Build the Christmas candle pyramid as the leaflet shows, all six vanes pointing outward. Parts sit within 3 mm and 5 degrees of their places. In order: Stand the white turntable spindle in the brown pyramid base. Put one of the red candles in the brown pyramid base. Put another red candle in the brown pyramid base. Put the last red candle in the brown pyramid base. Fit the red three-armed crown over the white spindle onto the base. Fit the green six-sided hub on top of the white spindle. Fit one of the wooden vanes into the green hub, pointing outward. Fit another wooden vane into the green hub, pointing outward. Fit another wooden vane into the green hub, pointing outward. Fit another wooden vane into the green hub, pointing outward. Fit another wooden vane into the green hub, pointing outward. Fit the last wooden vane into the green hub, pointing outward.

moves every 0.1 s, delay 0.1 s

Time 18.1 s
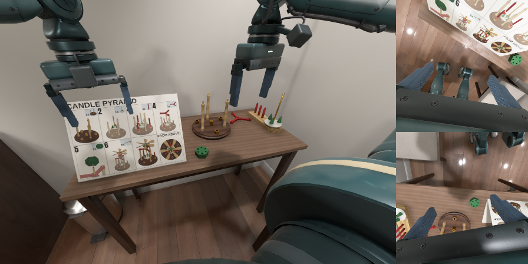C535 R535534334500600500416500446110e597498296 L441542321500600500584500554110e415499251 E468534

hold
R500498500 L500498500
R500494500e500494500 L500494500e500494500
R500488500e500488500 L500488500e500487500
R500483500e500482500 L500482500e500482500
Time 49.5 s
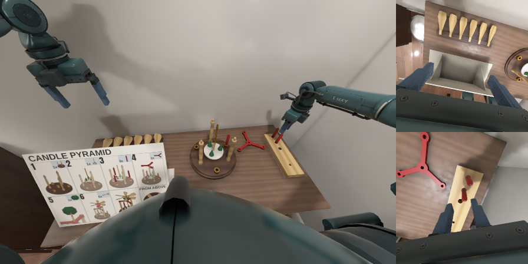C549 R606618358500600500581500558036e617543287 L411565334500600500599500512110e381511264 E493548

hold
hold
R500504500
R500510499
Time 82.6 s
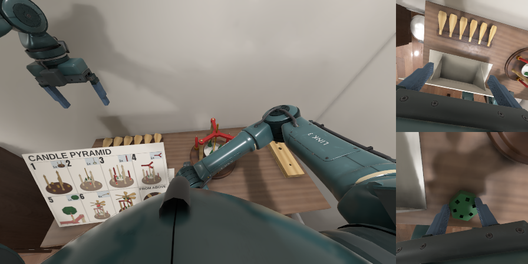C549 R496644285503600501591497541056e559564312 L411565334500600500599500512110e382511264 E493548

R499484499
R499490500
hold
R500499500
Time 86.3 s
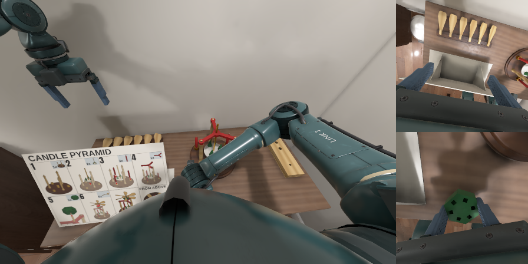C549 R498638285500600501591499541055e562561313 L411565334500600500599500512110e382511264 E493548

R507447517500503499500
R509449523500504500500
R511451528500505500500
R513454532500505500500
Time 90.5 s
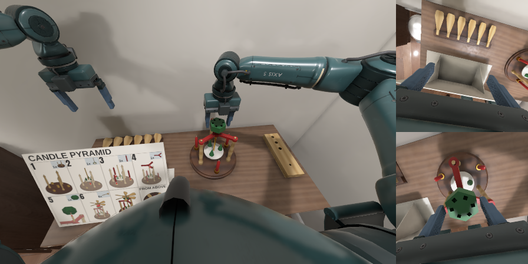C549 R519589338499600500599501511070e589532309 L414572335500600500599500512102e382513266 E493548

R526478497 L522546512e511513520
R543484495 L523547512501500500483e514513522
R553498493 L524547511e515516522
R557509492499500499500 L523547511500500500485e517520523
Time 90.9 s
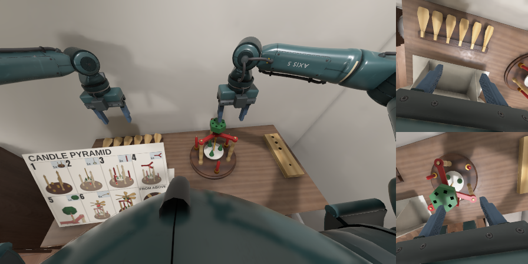C549 R533582336499600501599501511070e598529304 L424592340500600500599500512072e387519275 E493548

R557514492 L522547512e519522523
R557515492500500499500 L523548512501499500486e521522522
R557515492 L523547512
R558515492 L522546512501500500483
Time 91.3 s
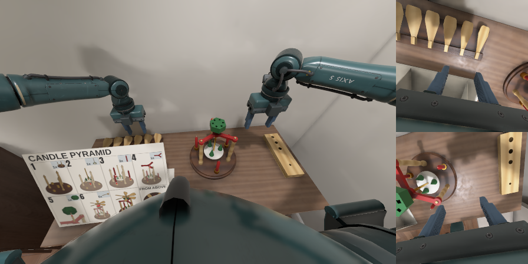C549 R558588332500600500599500511070e616533289 L434614345500600500599500513049e396528286 E493548

R557515493 L521545512
R556514493 L519539509
R554514493500500499500 L513526506
R546512493 L507514504e511506505
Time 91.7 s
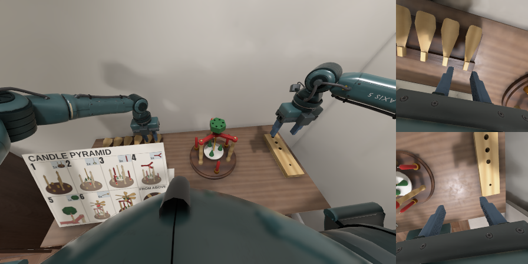C549 R583594329499600500599501511070e627536271 L443632350500600500599500512034e406541293 E493548

R532508495 L503506502e506501503
R519504498
hold
R501500500
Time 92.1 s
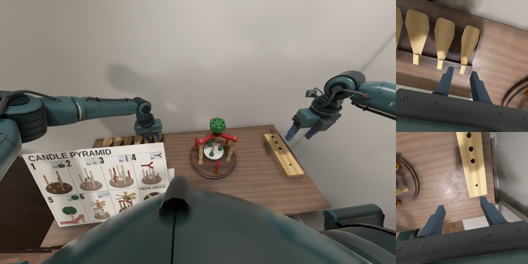C549 R596598327500600500599500511070e631538261 L444635350500600500599500512034e409543294 E493548

hold
hold
L501504499
L502510498500499500493
L502517498499498500500
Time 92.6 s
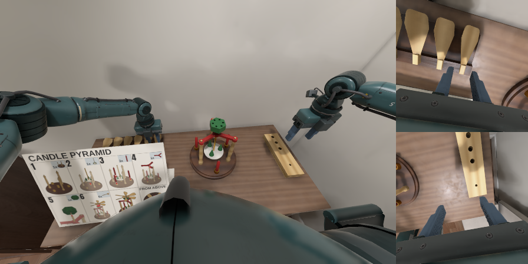C549 R596598327500600501599500511070e631538261 L445636350500600500599500513034e409543294 E493548

L501520498
L501516499500499500500
L501510500
hold
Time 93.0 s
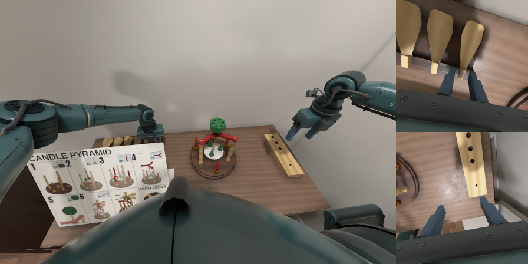C549 R596597327500600501599500511070e631538261 L445643350500600500599500515027e411548295 E493548

L500501500
L500500500500500500480
hold
hold
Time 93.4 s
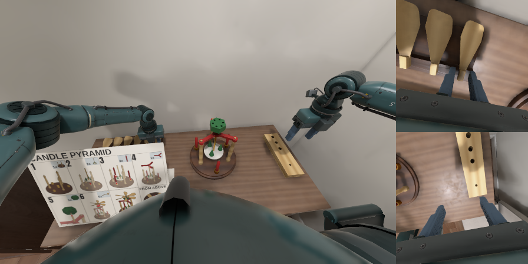C549 R596597327500600501599500511070e631538261 L445644350500600500599500515022e412549295 E493548

hold
hold
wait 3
L500499500502500500500
L500496499503500499500
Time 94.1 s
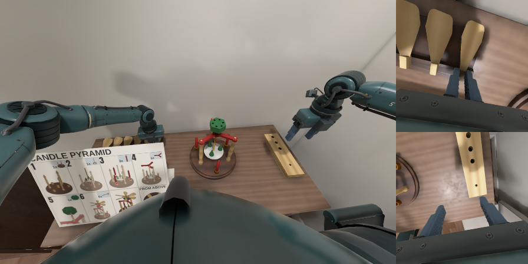C549 R596597327500600501599500511070e631538261 L445644350500600500599500515012e412549295 E493548

L500490499
L501482500501499500500
L510469500500497500500e498478501
L521459498500496500500e502473503
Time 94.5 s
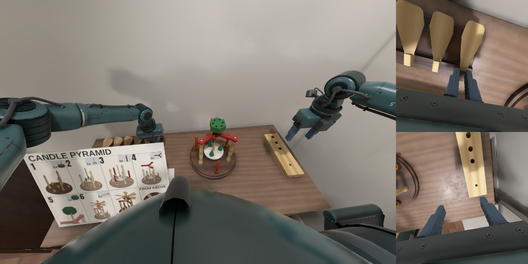C549 R596597327500600501599500511070e631538261 L446639349501600503599499515012e409546294 E493548

L531457496500494501500e509474505
L539460496499492500500e517475507
L542463496499491500500
L543463496500491500500
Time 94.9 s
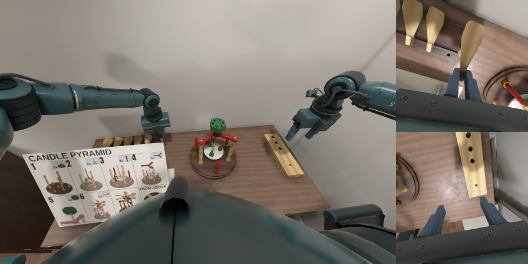C549 R596598327500600501599500511070e631538261 L458621348500600503597499524012e413534296 E493548

L543464496500491500500
L543463496500491500500
L543463496500491500500
L543463496500491500500e532481503
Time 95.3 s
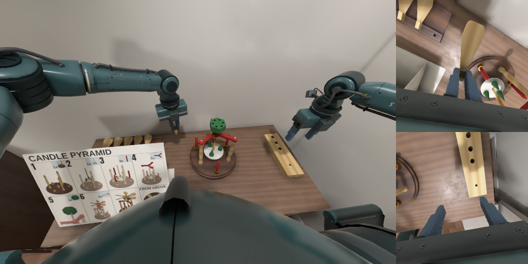C549 R596598327500600500599500511070e631538261 L478605347500600503593499538012e423526299 E493548

L543464496500491500500e534481501
L543464496500491499500e534484500
L544464496500491499500e536485498
L543467496500491500500
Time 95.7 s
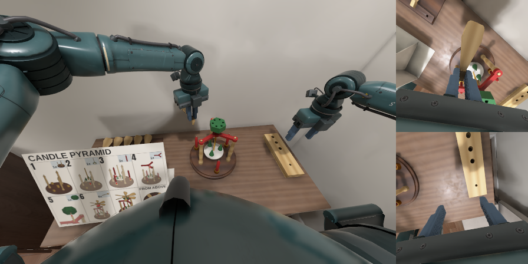C549 R596597327500600501599500511070e631538261 L497588345500600503586499551012e438518299 E493548

L539481496500492500500
L533497497500493500500
L518506499
L506507500
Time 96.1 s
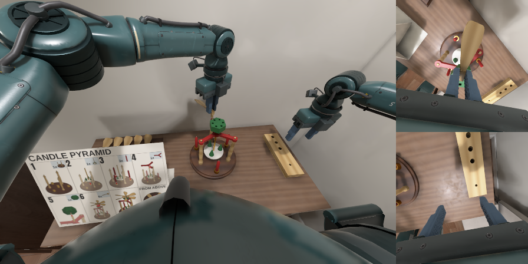C549 R596597327500600501599500511070e631538261 L514579343499600502579499561012e453516298 E493548

L500504501
L499502500
hold
hold
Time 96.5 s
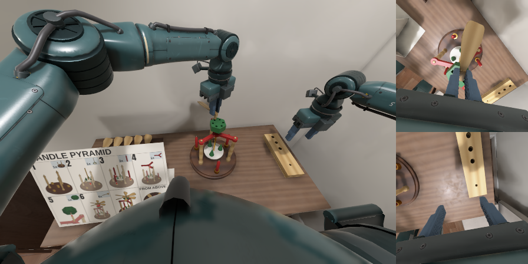C549 R596597327500600501599500511070e631538261 L516581343499600502579499562012e455517299 E493548

hold
L499502501501500499500
L499504501502500498500
L499505500502499498500
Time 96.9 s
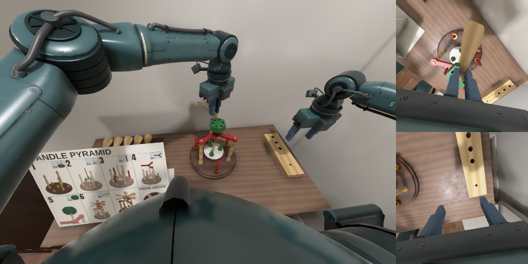C549 R596597327500600501599500511070e631538261 L515582343500600503579498562012e454517299 E493548

L500505500
L501506500
L500506500
L500506500
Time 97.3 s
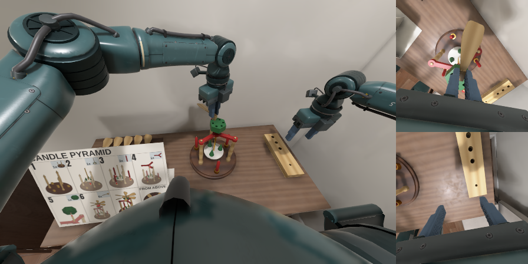C549 R596597327500600501599500511070e631538261 L515584343502600505578496562012e453518299 E493548

L500505500
L500505500
L500504500
hold
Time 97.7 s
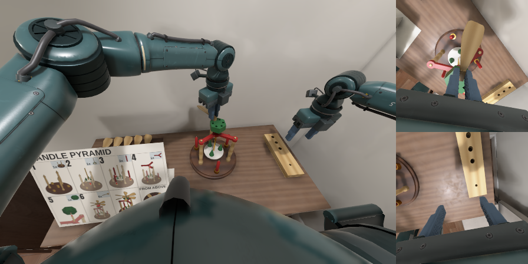C549 R596597327500600501599500511070e631538261 L515587343502600505578496562012e453519299 E493548

hold
L500501500500500500510
L500501500500500500503
L500500500
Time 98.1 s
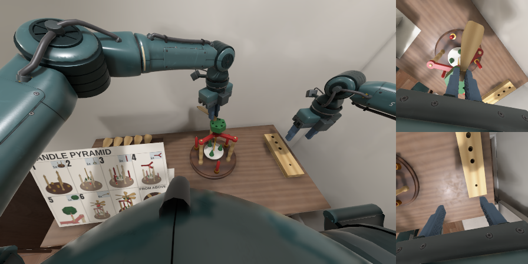C549 R596597327500600501599500511070e631538261 L515587343502600505578496562015e452519299 E493548

L500498500
L500495500
L500492500
L499488500500501500500
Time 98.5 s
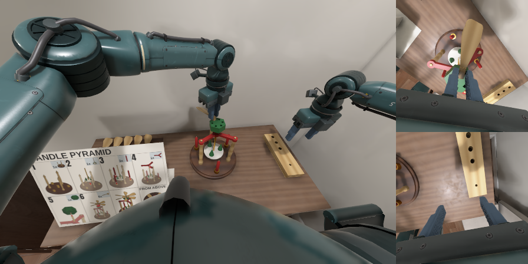C549 R596597327500600501599500511070e631538261 L515586343502600505578496562015e452519299 E493548

L485488501500503500500e488489499
L468492502499506501505e472490499
L456505503499508501500e461497500
L452519503499509500500e458503500
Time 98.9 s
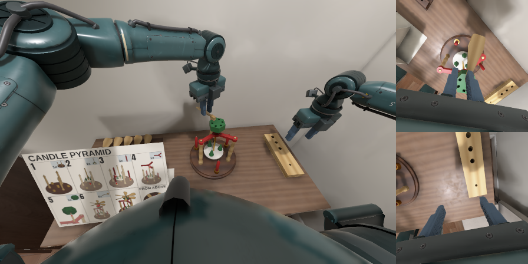C549 R596597327500600501599500511070e631538261 L506582344501600504582497557020e446515299 E493548

L452528503499509500500
L452531503499509501505
L453532502499509501500
L453533503499509501500
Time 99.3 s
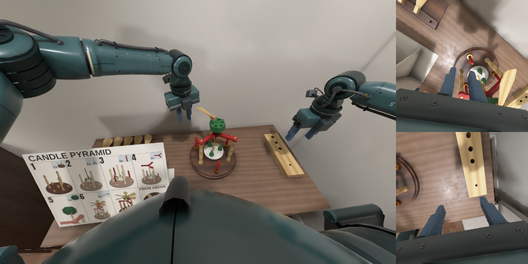C549 R596598327500600501599500511070e631538261 L484594345501600503589498545025e428519299 E493548

L455533503499508501500e472514494
L455533502500508500504e474514494
L455533503500509500500e473517492
L455535503499509500505e477520493
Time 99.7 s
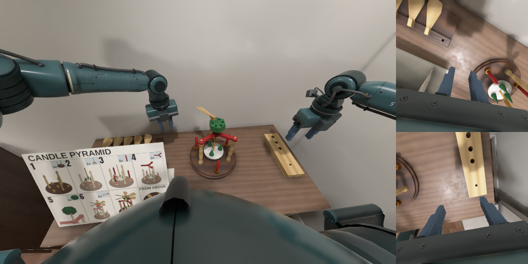C549 R596597327500600501599500511070e631538261 L464609346501600502595498533029e415526296 E493548

L455535503499508501500e481518493
L456534503500508501500
L457534502500508500500
L460532502499507500500
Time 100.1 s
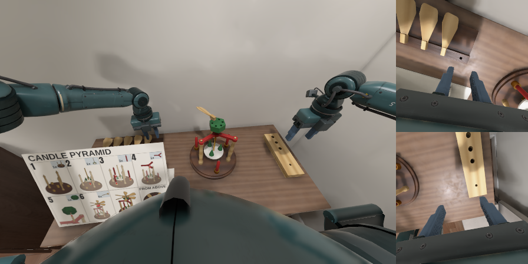C549 R596597327500600501599500511070e631538261 L444624347500600501598500520034e405534293 E493548

L469525502500506501500
L480516502500504501500
L490507501
L497502500
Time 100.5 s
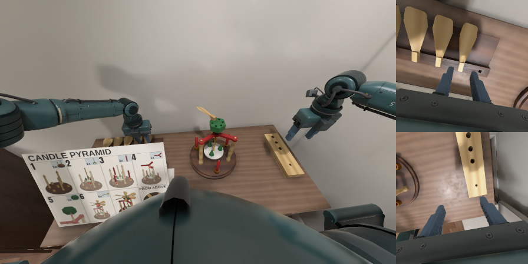C549 R596597327500600501599500511070e631538261 L432634348500600500599500512034e401542290 E493548

hold
hold
L501505500
L501510500500499500494
L500516500
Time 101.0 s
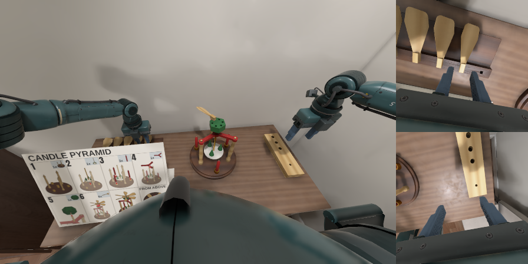C549 R596597327500600501599500511070e631538261 L432635348500600500599500512034e401543290 E493548

L500520500500498500500e506511502
L500517500e506506502
L501510500
hold
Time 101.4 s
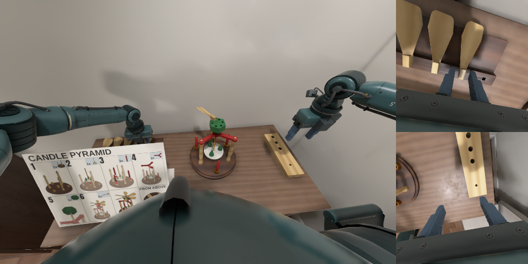C549 R596597327500600501599500511070e631538261 L432643348500600500599500515028e404547291 E493548

L500501500
L500500500500500500479
hold
hold
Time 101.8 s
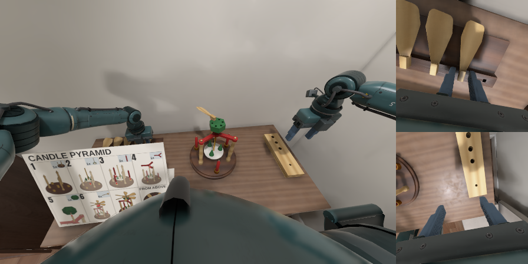C549 R596597327500600501599500511070e631538261 L432644348500600500599500515022e404548291 E493548

hold
hold
hold
L500498500502500499500
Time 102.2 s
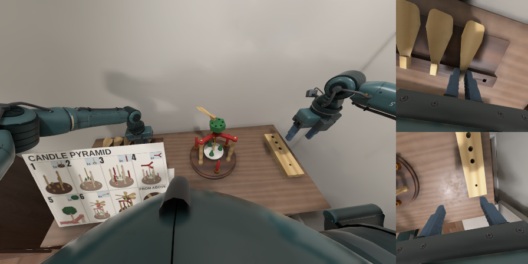C549 R596597327500600501599500511070e631538261 L432644348500600500599500515012e404548291 E493548

L500496500503500499500
L499490500
L500482499501500500500
L502466498501502500500
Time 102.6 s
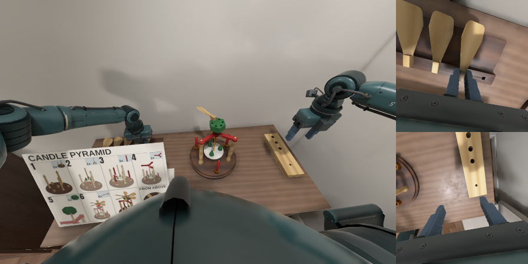C549 R596597327500600501599500511070e631538261 L432640348501600503599499515012e402546290 E493548

L505451496500505500500
L512445493499510500500e491466493
L519447489499516500500e496469496
L527452484499523500500e498474496
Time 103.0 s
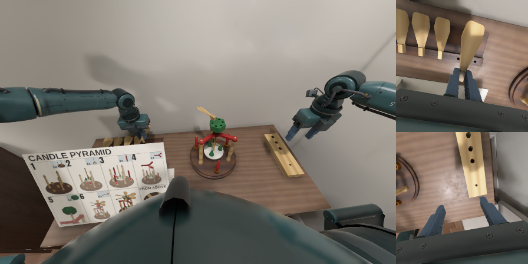C549 R596597327500600501599500511070e631538261 L436619346501600504600499503012e397534287 E493548

L534458480498529500500e502478498
L539466476498535500500e508480502
L544473474499539500500
L547478476499541500500
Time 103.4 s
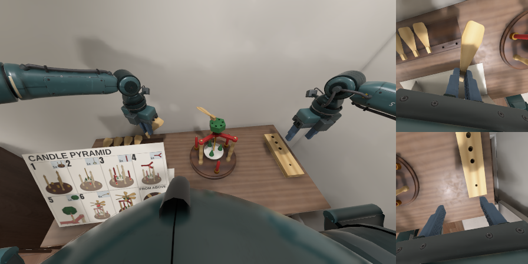C549 R596597327500600500599500511070e631538261 L451602336502600501590499456012e398523286 E493548

L550479479499543499500
L552479483499543499500e526492513
L552479487500543499500e533492515
L553479493500544498500e536495515
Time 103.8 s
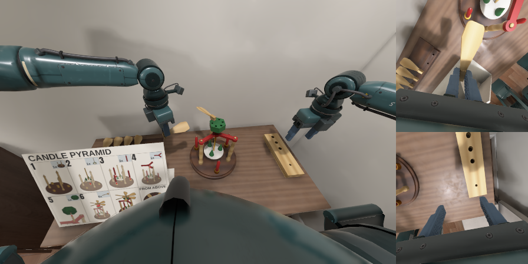C549 R596597327500600500599500511070e631538261 L474592328502600499545498411012e407519291 E493548

L554479498499544498500e540499515
L554479504500543498500e545500514
L554480507500542497500e547501511
L553482509500541497500e549503508
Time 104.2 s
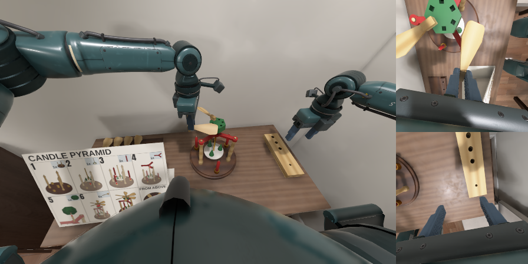C549 R596597327500600501599500511070e631538261 L498582328504600497480498402012e425518298 E493548

L552485510501541497500e551505505
L547495509501537497500e547509502
L539505508501531498500e541511499
L522509506501518498500
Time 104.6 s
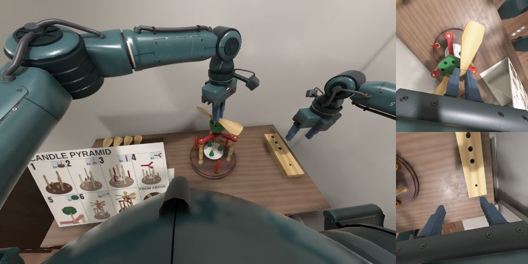C549 R596597327500600501599500511070e631538261 L520578331505600494429499429012e447521300 E493548

L507509502
L499505501
hold
hold
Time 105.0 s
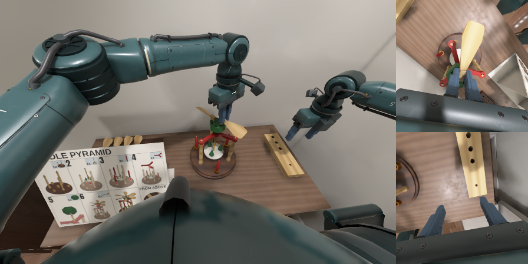C549 R596597327500600501599500511070e631538261 L523581332506600494422501437012e454523300 E493548

hold
L500501500
L500502500
L500504500
L500505500
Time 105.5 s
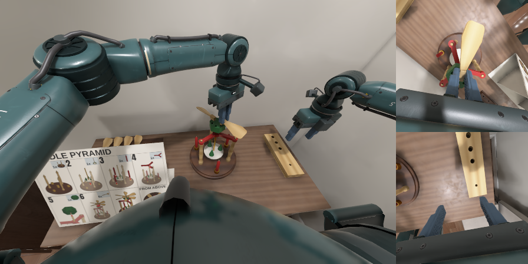C549 R596597327500600501599500511070e631538261 L523582332506600494422501437012e454524300 E493548

L500506500
L500506500
L500505500
L500505500
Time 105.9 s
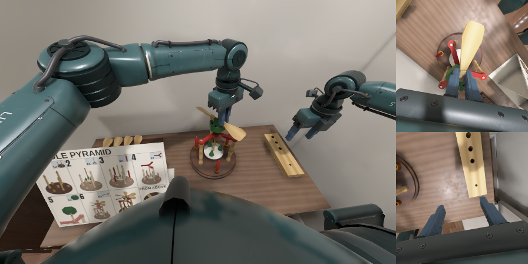C549 R596597327500600501599500511070e631538261 L523584332506600494422501437012e453525301 E493548

L500506500
L500505500
hold
hold
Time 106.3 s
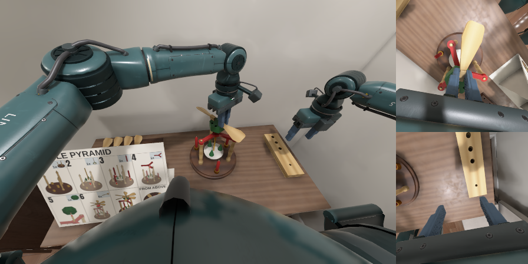C549 R596597327500600501599500511070e631538261 L523586332506600494422501437012e453526301 E493548

L500500500500500500510
L500500500500500500503
hold
L500498500
